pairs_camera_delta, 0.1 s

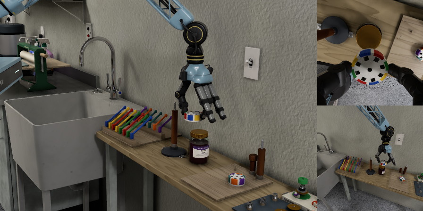R 127 21 1529, 0 97 24, 71 17 -68, 60, tips 0 -44 176, 30 105 172, 0 40 178, -30 105 172. Camera 612, 1 -97 -25

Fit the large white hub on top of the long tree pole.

position x=-13 y=-27 z=+21 rotation rx=-0.3 ry=+20.8 rz=+5.4 grip=-15 thumb thumb_x=+0 thumb_y=+15 thumb_z=-3 index index_x=+0 index_y=+2 index_z=-1 middle middle_x=+0 middle_y=-22 middle_z=-5 ring ring_x=+0 ring_y=+2 ring_z=-1
